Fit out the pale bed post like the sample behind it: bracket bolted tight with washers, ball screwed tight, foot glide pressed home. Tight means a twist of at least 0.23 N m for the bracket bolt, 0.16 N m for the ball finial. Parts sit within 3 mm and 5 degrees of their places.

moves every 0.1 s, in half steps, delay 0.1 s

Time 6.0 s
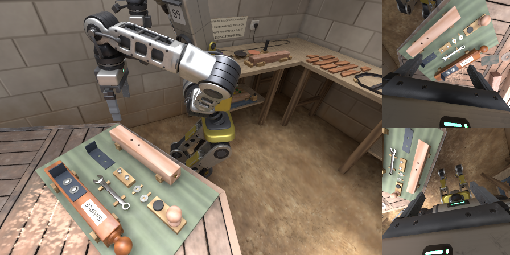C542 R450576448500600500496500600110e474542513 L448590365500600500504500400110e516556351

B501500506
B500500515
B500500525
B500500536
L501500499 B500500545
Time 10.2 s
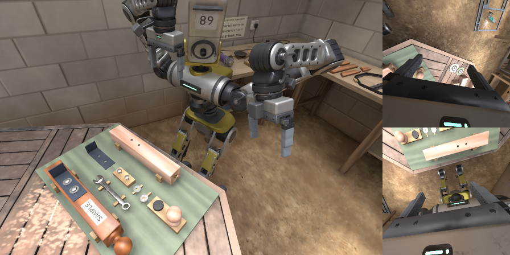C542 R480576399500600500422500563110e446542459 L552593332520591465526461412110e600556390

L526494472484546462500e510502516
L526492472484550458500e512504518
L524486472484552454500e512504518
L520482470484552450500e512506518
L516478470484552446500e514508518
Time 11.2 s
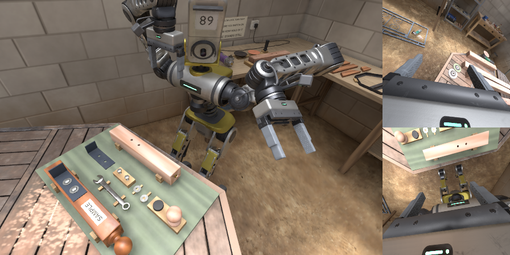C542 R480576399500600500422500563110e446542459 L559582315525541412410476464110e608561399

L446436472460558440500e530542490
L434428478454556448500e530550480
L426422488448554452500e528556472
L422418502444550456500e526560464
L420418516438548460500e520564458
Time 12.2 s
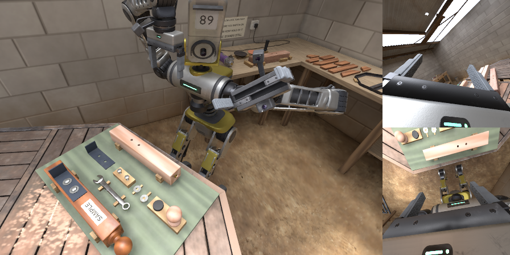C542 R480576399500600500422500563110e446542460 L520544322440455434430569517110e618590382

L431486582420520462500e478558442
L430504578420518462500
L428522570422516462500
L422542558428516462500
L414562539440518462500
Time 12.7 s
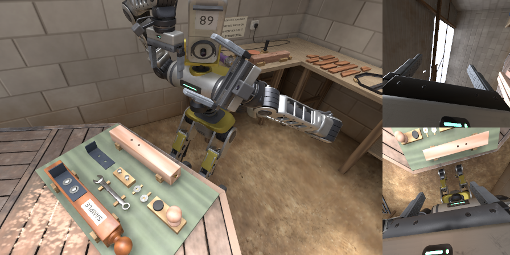C542 R480576399500600500422500563110e446542459 L501545342414452485458584466110e611605366

L406580519456520460500
L402592507472522456500e422520438
L400604503486524452500e418506447
L402612503498526448500e416500453
L406620507504524444500e414494459
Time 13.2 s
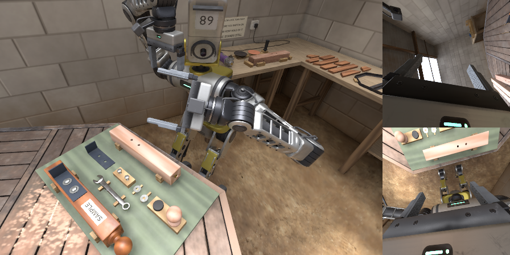C542 R480576399500600500422500563110e446542459 L474569346402490517482583447110e591613348

Re500502500 L414622513504522442500e414486467
L426622516504518440500e416480473
Re498498500 L440618516500516438500e418472481
L454614514496512438500e420468486
L468604512492510440500e424464492
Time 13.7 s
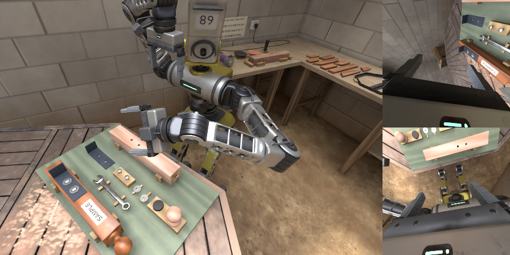C542 R480576399500600500422500563110e446542459 L453603350416543535521583448110e567609339

L482594506488506442500
L492584500484502444500
L502574494484500446500
L508560488482498450500e444462510
L514546482482496454500e448462512
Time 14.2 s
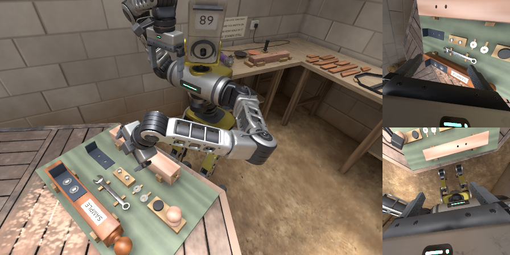C542 R480576399500600500422500563110e446542459 L450626350452583529557554438110e547601339

L518534480482496460500e458464514
L518528480482494464500
L518518480482494468500
L518510480484494472500
L516506482486494476500
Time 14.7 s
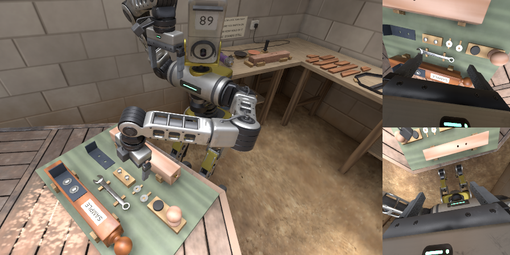C542 R480576399500600500422500563110e446542459 L455634345484598511574519435110e535592343

L514502484486494480500
L512500488488496484500
L508498490492496490500
L504500494496498494500
hold
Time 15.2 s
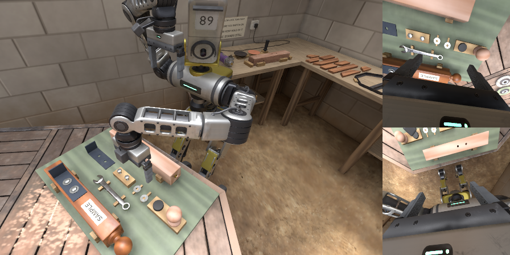C542 R480576399500600500422500563110e446542459 L458635341499600500578501438110e530588345

hold
R474522500500500500460 L500532500500500500460e502508496
R446544502500500500460 L500568500500500500460e504520492
R428558502500500500460 L498594500500500500460e504538488
R420564502500500500470 L500602500500500500464
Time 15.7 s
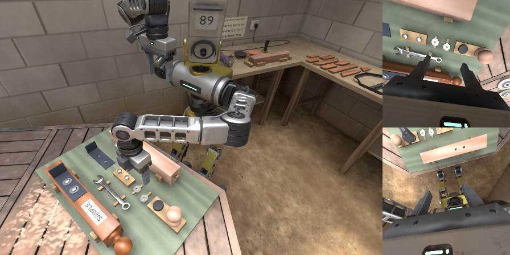C542 R472582399500600500422500563069e441543461 L458645341500600500578500437065e530590345

R418568503 L502606500
R416568503e444528520 L500602500
R416568503e450528520 L500584502
R418566503e450530518 L500560502
R418568503e452534514 L500532500
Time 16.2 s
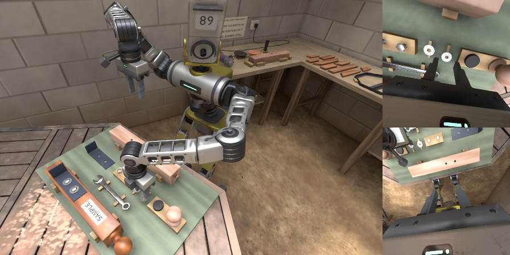C542 R449601400500600500422500563044e425550467 L458671341500600500578500437038e529603343

R416568503e454536514
R416568503e458536514
R418566503e462536512
R418568503e464538510
R416568501e466538508
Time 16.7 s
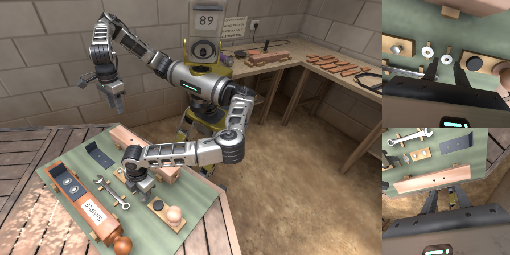C542 R426620400500600500422500563044e412560471 L458673341500600500578500437038e529605342

R416566503e466542506
R418566503e460556506
R418568501e462560504
R418568503e466562502
R418568503
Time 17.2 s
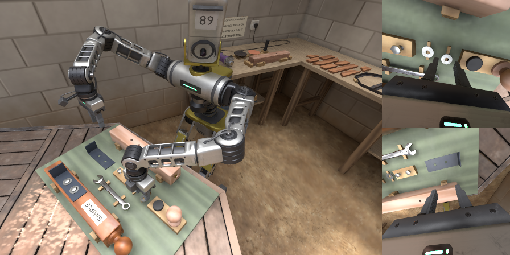C542 R403639401500600500422500563044e402574472 L458673341500600500578500437038e529605342

R420570502
R436580502e480554494
R456588500e482556492
R478578500
R494558500
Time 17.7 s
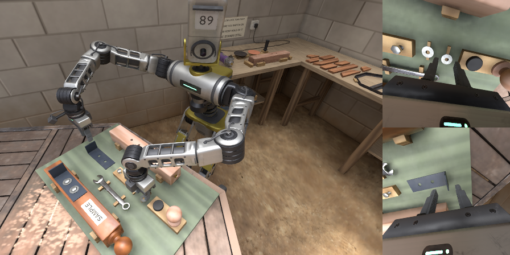C542 R386661402500600500422500563044e396589471 L458673341500600500578500437038e529605342

R502530500
hold
hold
R500500500
E497501
E481511
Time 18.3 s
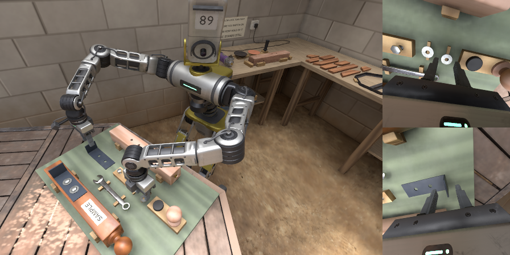C542 R386667402500600500422500563044e395593471 L458673341500600500578500437038e529605342

E452528
E420547
E396560
E388564
E399558
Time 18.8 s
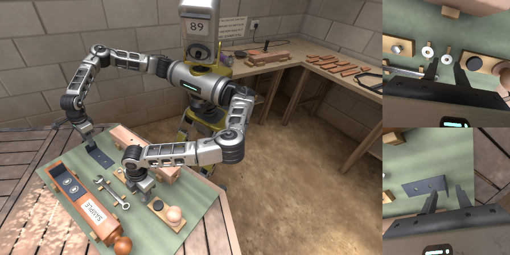C542 R386667402500600500422500563044e395593471 L458673341500600500578500437038e529605342

E427542
hold
hold
hold
hold
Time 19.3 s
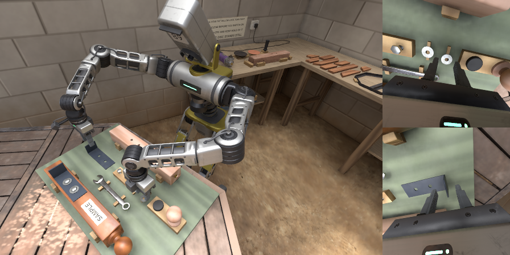C542 R386667402500600500422500563044e395593471 L458673341500600500578500437038e529605342

hold
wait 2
R500524500
R501546502
R501552502
R500544500
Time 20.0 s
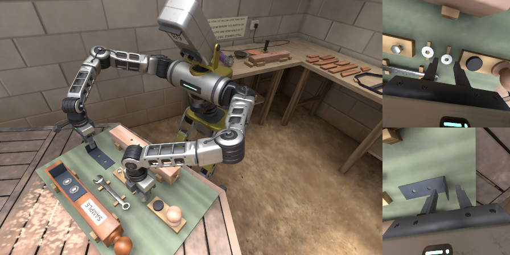C542 R386672402500600500422500563044e395595470 L458673341500600500578500437038e529605342

R500526500
hold
R500500500
R500500500500500500460
R500500500500500500460
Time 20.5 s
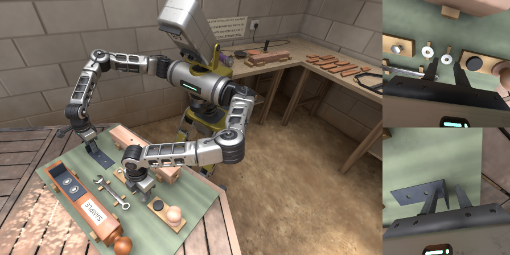C542 R386678402500600500422500563044e394598469 L458673341500600500578500437038e529605342

R500500500500500500462
hold
hold
hold
R500472500
R500442500
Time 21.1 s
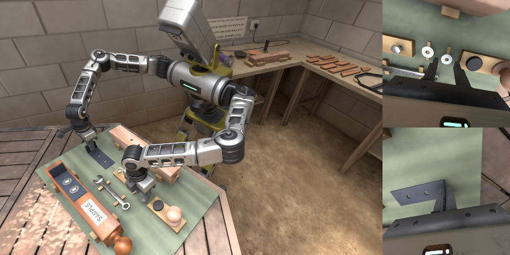C542 R386678402500600500422500563004e394598469 L458673341500600500578500437038e529605342

R503416497 L500500500
R507406499e507458512
R528414500e508460514
R557434503e508466514
R578464504e508474509
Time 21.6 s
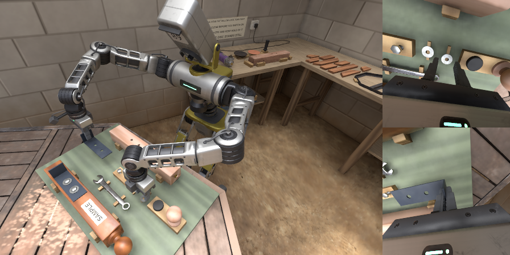C542 R389658402500600500422500563004e396589472 L458673341500600500578500437038e529605342

R591486504e506482501
R595498506e506486495
R589500505e507486489
R572502504e506488488
R552500501
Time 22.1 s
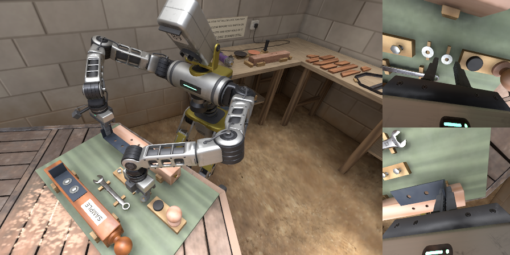C542 R412654403499600500422499563004e398583472 L458673341500600500578500437038e529605342

R527500502
R508498501
hold
hold
R515504519
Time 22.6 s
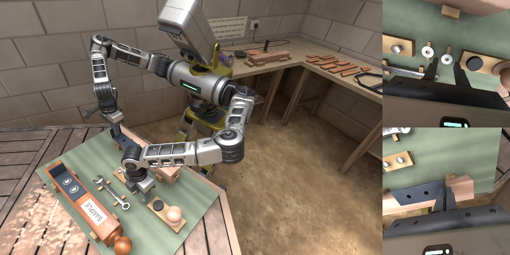C542 R419654404500600500422500563004e398582471 L458673341500600500578500437038e529605342

R529510536 L500502500
R528512534500498497500 L502512499
R519512521 L502524499
R509514508 L502528499
R503514503 L502522499
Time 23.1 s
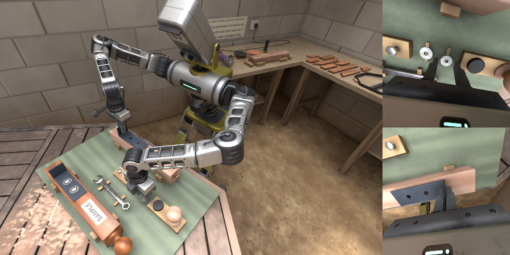C542 R425657410500600501422500562004e398583474 L458677341500600500578500437038e529606342

L500512500
R500500500
hold
R500502500500500500518 L500500500500498500488
hold
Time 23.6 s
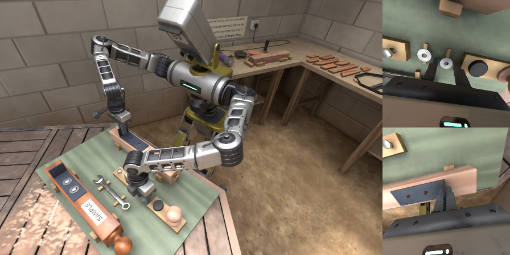C542 R425658410500600500422500562004e397584474 L458679341500600500578500438038e529608342

L500500500500500500500
hold
hold
L500500500500500500495
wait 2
R500470500e506484508 L500470500
R494442499500500500508e510474515 L500436500
R474438500500496500500 L499414508
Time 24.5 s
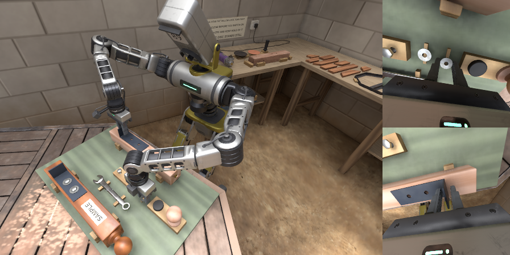C542 R425656410501600501422500562022e398583475 L458677341500600500578500438029e529607342

R449448500500492500500 L492412522
R425470499500490500500 L480432549
R411488497500486500500 L470458575e468466518
R403498498500486500500 L466478586e458478521
R406498498500486500500 L466490592e456488522
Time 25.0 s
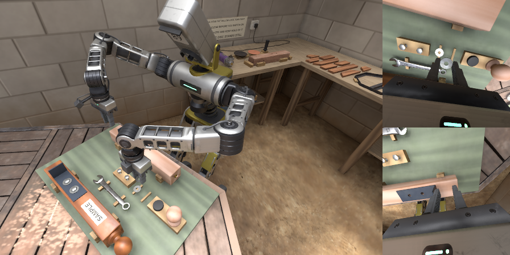C542 R409645410501600500417501556030e397583481 L455657351500600500578500438029e526596345

R425498499500488503500 L466496594
R448500499500492503500 L463494594
R473500498 L463494594
L466494589
L474496573
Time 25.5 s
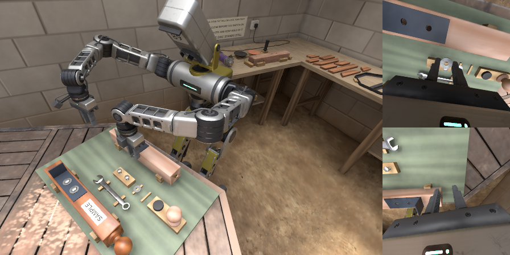C542 R391645410501600500412500548030e396585482 L445655377500600500578499438029e512594353

L480496552
L490498526
L498500507
hold
L500500500
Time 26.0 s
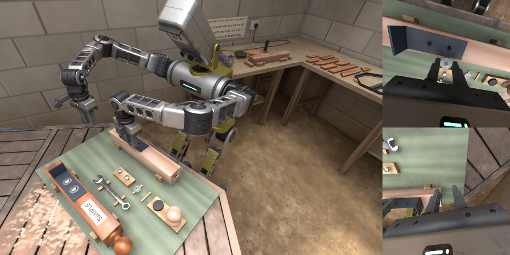C542 R392644410500600500412500548030e396585482 L440654389500600500578500438029e505594358

L503502503
L513508516
L524516527
L521518527
L515518519
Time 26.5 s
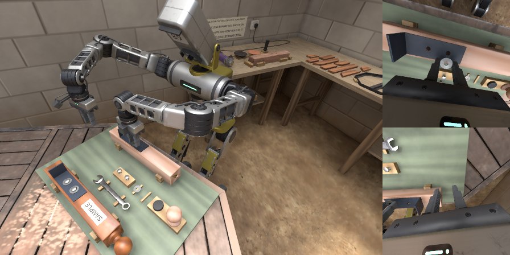C542 R392644410500600500412500548030e396585482 L443656392500600500578500438029e506594358

L509516511
L503514503500500500510
L500508500500500500507
hold
hold
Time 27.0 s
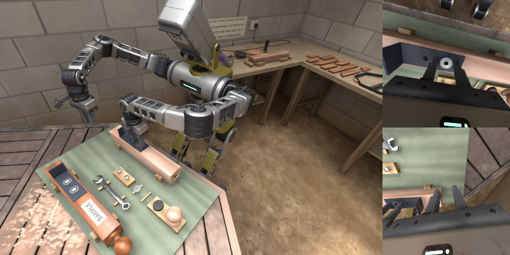C542 R392644410500600500412500548030e396585482 L445660394500600500578500438037e506595357

hold
hold
L503478488500500500503
L506460469
R500500500 L512472439
L517496412
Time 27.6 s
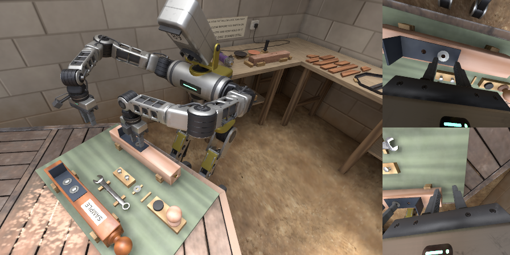C542 R392644410500600500412500548030e396585482 L446655390500600500578500438039e508593356

L518508398e546504468
L520510397
L519512400
L516522405
L504548422
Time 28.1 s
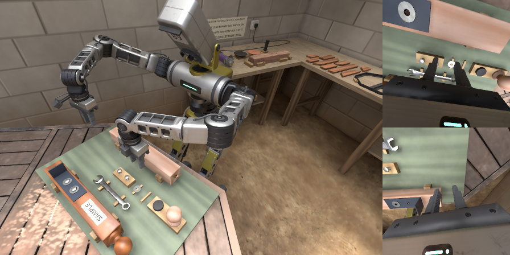C542 R392644410500600500412500548030e396585482 L451657362500600500578500438039e520595348

L493572444
L488570466
L488552482
L494528492
hold
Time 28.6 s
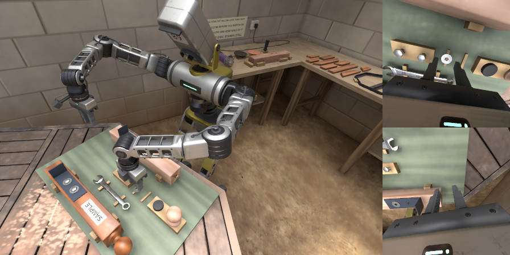C542 R391644410500600500412500548030e396585482 L450673351500600500578500438039e520605346

hold
hold
L502512499
L502526499
L503528500
L500522500500502500500
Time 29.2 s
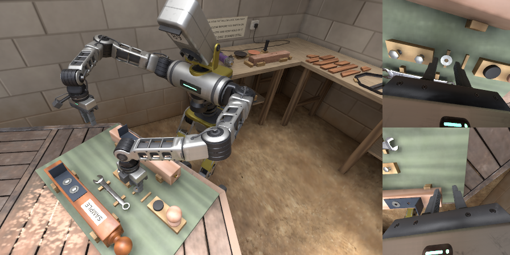C542 R392644410500600500412500548030e396585482 L450676350500600500578500438039e520607346

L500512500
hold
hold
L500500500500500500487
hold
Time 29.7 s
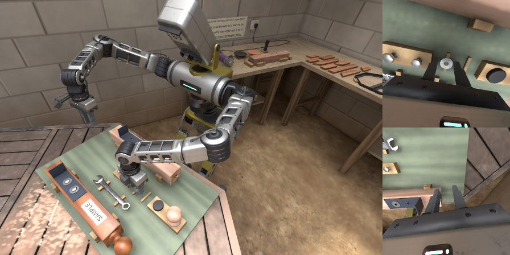C542 R392644410500600500412500548030e396585482 L450679350500600500578500437039e520608346

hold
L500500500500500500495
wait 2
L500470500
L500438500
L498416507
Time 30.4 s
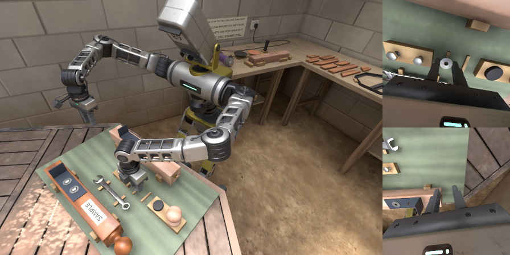C542 R391645410500600500412500548030e396585482 L450675350500600500578500437029e520607346

L492414519
L481432543e480460516
L470456571e466468525
L464476586
L463488591
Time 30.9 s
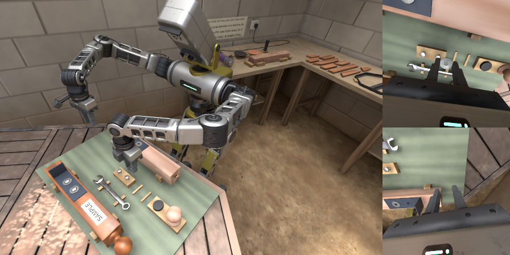C542 R392644410500600500412500548030e396585482 L445657362500600500578500437029e517597349

L463494591
L462494590
L462494590
L464494586
L470496571
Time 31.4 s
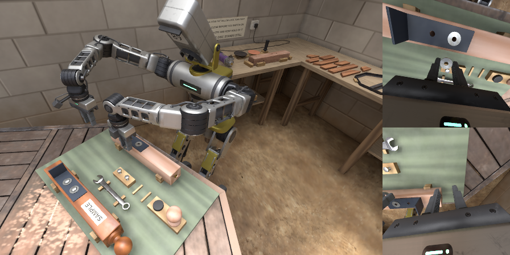C542 R392644410500600500412500548030e396585482 L434655387501600500578499437029e503595360

L479498550
L489498524
hold
L500500500
hold
L503502503
